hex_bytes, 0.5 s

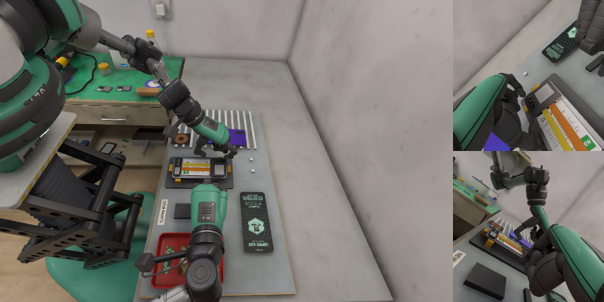R -30 469 263, -2 77 64, -1 -64 77, 0, tips 21 44 80, 18 47 124, 6 44 74, -10 40 66, -22 39 60. L -3 486 394, 1 100 -3, -99 1 11, 34, tips 16 -13 109, 15 -80 109, 6 -44 69, -10 -41 61, -22 -41 55. Base. Camera 538, 5 75 66, 100 -6 0

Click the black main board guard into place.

6CCA1F9DC800800800FFF8008008008008008008008008008008008008008008006EA9B07C87EB7F3CA5A9480080080080080080080080182180180182080580E828800800800
